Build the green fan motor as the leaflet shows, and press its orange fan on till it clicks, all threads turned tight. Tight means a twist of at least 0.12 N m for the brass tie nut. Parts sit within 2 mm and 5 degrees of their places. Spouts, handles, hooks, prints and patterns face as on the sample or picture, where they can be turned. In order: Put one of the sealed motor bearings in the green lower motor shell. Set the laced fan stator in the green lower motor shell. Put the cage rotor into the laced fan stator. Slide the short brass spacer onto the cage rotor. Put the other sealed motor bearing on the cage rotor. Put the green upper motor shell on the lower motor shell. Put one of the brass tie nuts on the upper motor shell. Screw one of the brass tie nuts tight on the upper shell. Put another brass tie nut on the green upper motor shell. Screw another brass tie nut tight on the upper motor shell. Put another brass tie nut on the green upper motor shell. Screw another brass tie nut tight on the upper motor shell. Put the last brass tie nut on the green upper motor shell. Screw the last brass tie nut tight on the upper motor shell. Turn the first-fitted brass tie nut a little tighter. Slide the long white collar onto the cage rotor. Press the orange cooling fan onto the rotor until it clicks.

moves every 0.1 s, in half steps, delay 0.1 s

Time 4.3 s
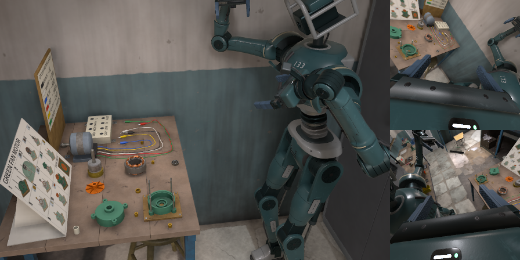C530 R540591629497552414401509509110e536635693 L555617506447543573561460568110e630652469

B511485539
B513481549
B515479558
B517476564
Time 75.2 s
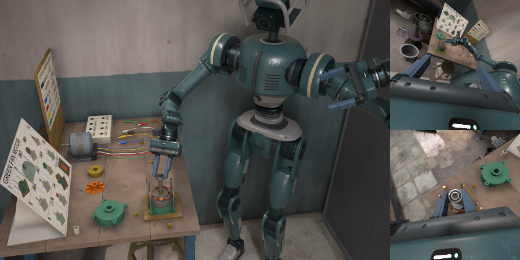C530 R471707519482569430403499525031e476686630 L597617504412543518499460592110e678652527

R500512500
R500510500
hold
hold
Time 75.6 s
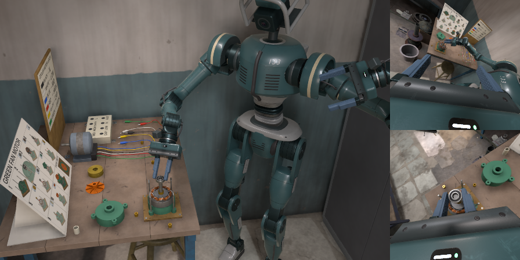C530 R471709519482570430403500524031e476687630 L597616504412543518499460592110e678652527

hold
R500514500
R500528500
R498534499
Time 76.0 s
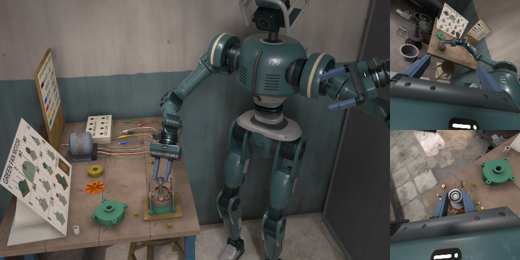C530 R471711519482569430403500524031e477687630 L597616504412543518499460592110e678652527

R497538501
R498532499
R498524499
hold
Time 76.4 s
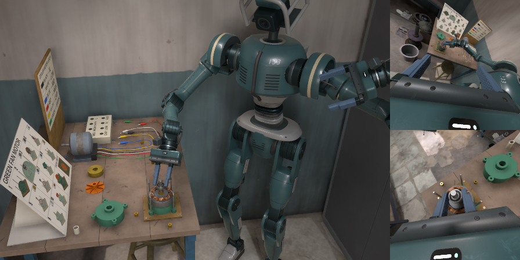C530 R471716519482569430403500524031e478689631 L597616504412543518499460592110e678652527

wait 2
R498502499
R498500499500500500510
R498498499
hold
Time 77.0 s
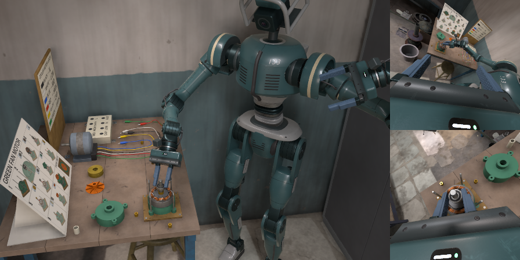C530 R471717519483569430403500524034e478689631 L597617504412543518499460592110e678652527

hold
R500498500
R500488500
R500480500500500500477
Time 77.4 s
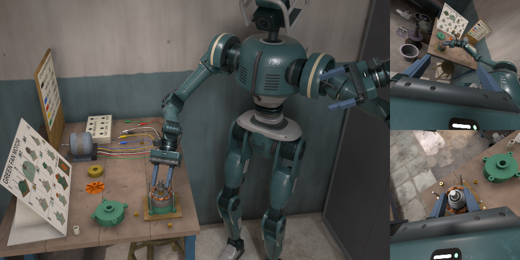C530 R470717519482569430403500524041e478689631 L597616504412543518499460592110e678652527

R498484499
hold
hold
hold
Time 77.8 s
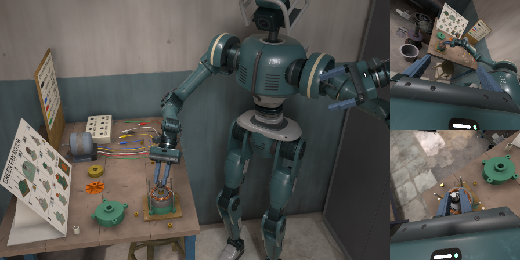C530 R470714519482569430403500524018e477688631 L597616504412543518499460592110e678652527

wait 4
R501506498
R501512498
R500520500
R499524502
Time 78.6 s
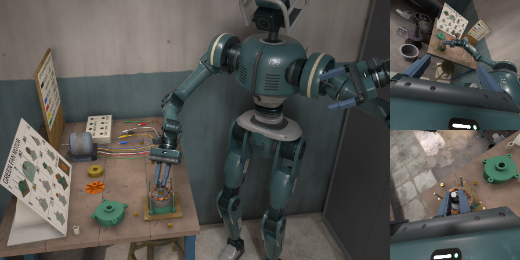C530 R470715519482569430403500524018e478689631 L597616504412543518499460592110e678652527

R500536504
R500546507
R502546508
R502544508
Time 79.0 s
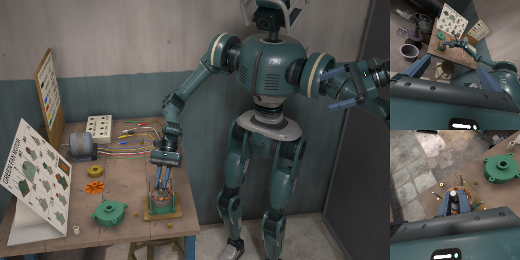C530 R471718519482568429403500524018e479690632 L597616504412543518499460592110e678652527

R499546509
R499552509
L496502495
hold
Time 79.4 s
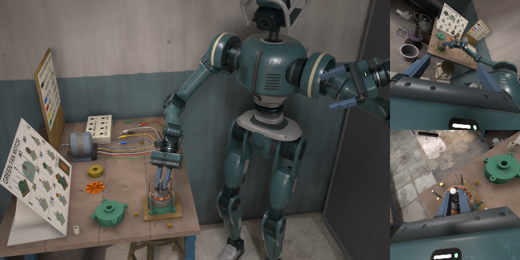C530 R471718519482565427403500524018e480691633 L598616504411543518499460592110e678652527

hold
hold
R498556511
R498560511
R500564512
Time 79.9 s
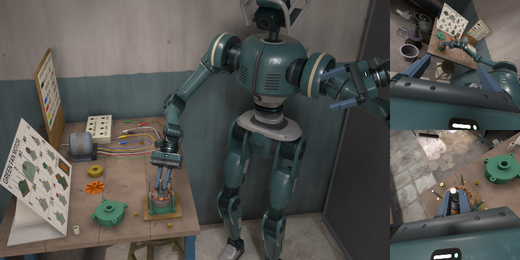C530 R471718519482565426403500524018e480691633 L598616504411543518499460592110e677652527

R500568512
hold
hold
R499542509514500497500
R498516506508500498500
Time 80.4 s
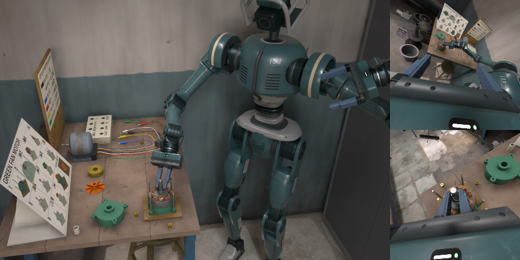C530 R471718519481564425403500524018e480691634 L598616505411543518499460592110e677652527

R499488502503500499500
R501460498499500502500
R500434496
R500434500
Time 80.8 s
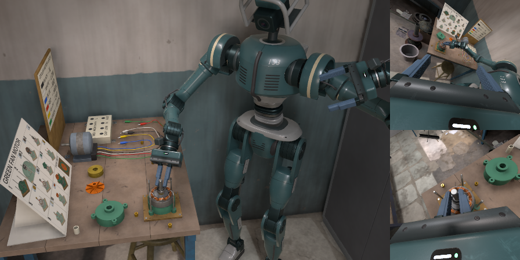C530 R471714519481564425403499523018e479691634 L597617504412543518499460592110e678652527

R500440500
R499454502
R500474500
hold
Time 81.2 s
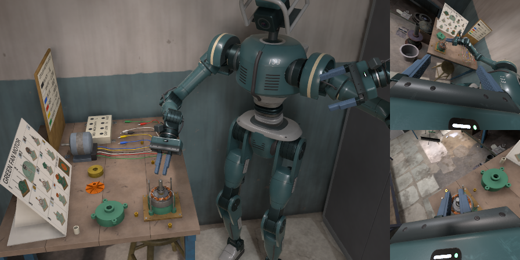C530 R471702519481564425403499524018e476687632 L597616504412543518499460592110e678652527

hold
hold
B500501499
B502505496
B505511491
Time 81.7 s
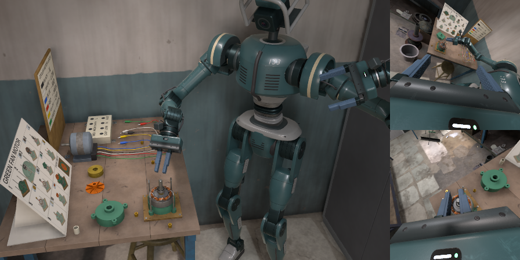C530 R471701519481564425403499524018e476686631 L597616504412543518499460592110e678652527

B508517486
B510522481
B512526478
B513530475
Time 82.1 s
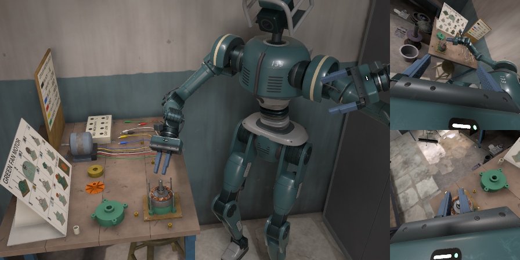C530 R470701517478564426404499527018e480686629 L596616497412543522503460592110e677652517

B514532473
B516534471
B516534471
B516534472
